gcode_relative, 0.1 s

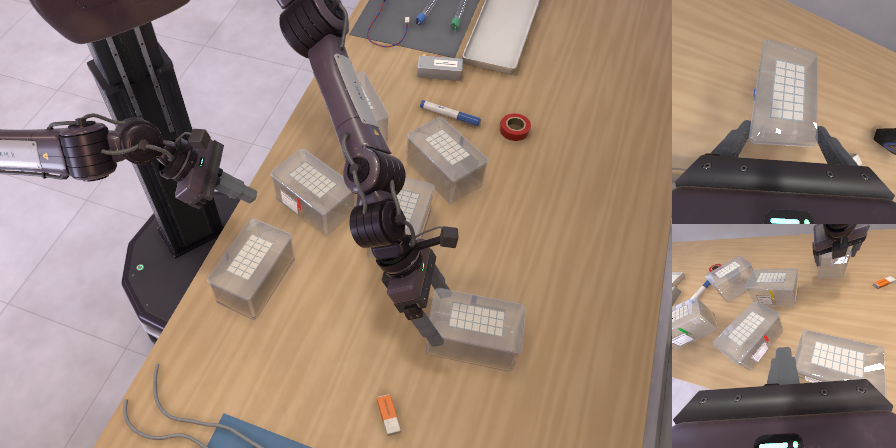R 429 29 141, 41 62 -67, 80 -60 -7, 0. L 770 192 70, 51 25 -82, 68 -71 21, 93. Camera 1125 -187 1032, -51 28 -81, 53 85 -4

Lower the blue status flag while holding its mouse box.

T1 G91 G1 X0.0 Y0.0 Z0.0 A0.0 B0.0 C0.0 S0.5
T2 G91 G1 X0.0 Y0.0 Z0.0 A0.0 B0.0 C0.0 S78.0
